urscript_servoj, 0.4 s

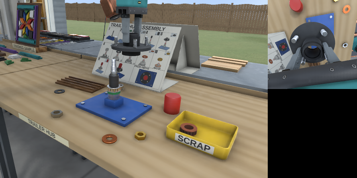R joints 28 1 90 0 89 -125, 601 -285 243, 0 0 -100, -99 -13 0, 56. Base. Camera 77 -719 325, 73 58 -36, 63 -77 3
servoj([0.4844, 0.0214, 1.5648, -0.0010, 1.5524, -2.1806])
rq_move(126)
set_base([0.000, 0.000, 0.0000])

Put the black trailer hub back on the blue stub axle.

servoj([0.4895, -0.0805, 1.6679, -0.0006, 1.5531, -2.1291])
rq_move(149)
set_base([0.000, 0.000, 0.0001])
